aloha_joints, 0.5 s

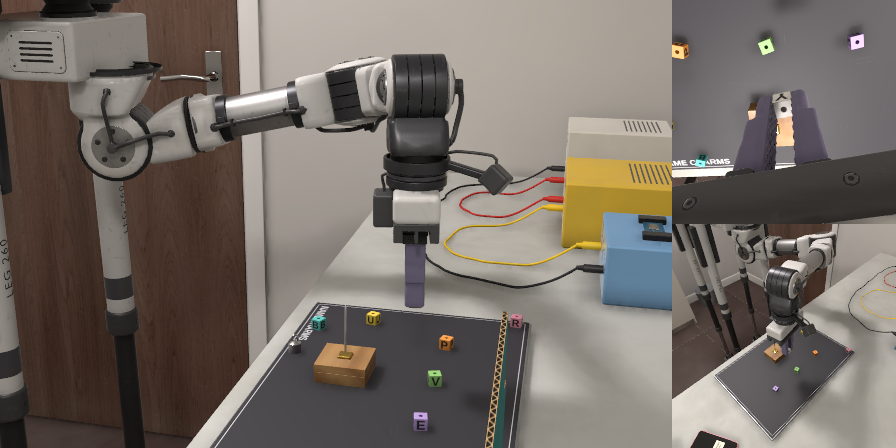R joints -20 101 82 89 80 98 96, 736 -236 130, 1 0 -100, 23 -97 0, 13. Torso joints 564. Camera 926 -1118 482, -29 91 -29, 95 30 0
[-0.351, 1.759, 1.430, 1.556, 1.390, 1.708, 1.680, 0.12, 0.564]

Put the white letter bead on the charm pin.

[-0.459, 1.767, 1.357, 1.853, 1.320, 1.716, 1.639, 0.00, 0.564]
